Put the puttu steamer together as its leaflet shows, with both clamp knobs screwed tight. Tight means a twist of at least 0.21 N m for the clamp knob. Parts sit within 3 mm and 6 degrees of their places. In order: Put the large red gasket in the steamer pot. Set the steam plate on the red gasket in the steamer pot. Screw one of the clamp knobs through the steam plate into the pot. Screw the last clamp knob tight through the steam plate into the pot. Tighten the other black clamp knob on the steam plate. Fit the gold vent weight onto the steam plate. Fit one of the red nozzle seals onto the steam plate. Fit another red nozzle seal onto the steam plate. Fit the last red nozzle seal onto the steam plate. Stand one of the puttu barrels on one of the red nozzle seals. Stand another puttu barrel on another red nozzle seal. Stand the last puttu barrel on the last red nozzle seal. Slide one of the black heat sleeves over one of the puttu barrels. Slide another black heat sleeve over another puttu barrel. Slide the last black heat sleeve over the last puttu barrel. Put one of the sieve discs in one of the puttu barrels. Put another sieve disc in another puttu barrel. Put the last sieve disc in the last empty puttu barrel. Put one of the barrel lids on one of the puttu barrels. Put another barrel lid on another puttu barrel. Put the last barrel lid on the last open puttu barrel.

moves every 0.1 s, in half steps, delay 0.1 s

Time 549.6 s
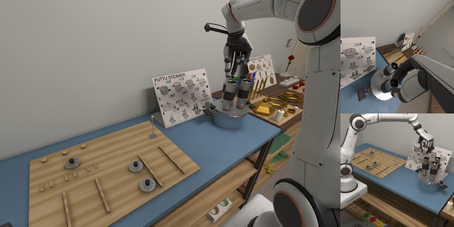C530 R571565459503600496557502582028t521542676i534591678m509591678r486557594l469555584e567501328

R408526469
R410526467500500502500
R408528467500500502500
R410528467
R408526469500498502500
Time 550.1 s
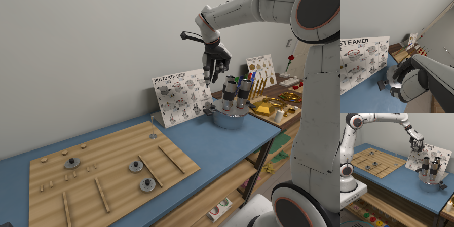C530 R546573450502600497557501582028t521542676i534591678m509591678r486557594l469555584e562499324

R408526469
R410526467502500502500
R410528467
R410526469
R410528469
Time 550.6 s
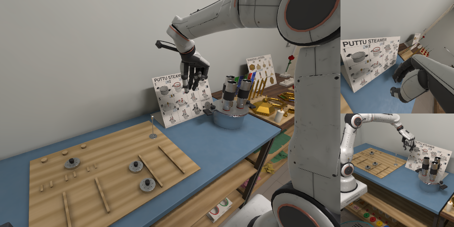C530 R520580442502600499557500582028t521542676i534591678m509591678r486557594l469555584e555500323

R410528469500498504500
R412526469
R410526469500500502500
R412528469500500502500
R414532469
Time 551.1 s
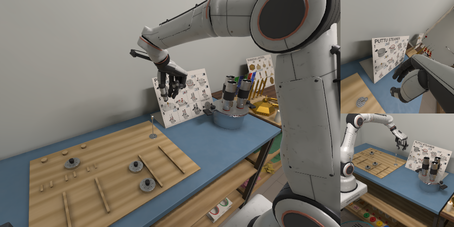C530 R495588434501600499557500582028t521542676i534591678m509591678r486557594l469555584e546503325

R422534473
R434542477500500502500
R452546483
R474544490
R492540496
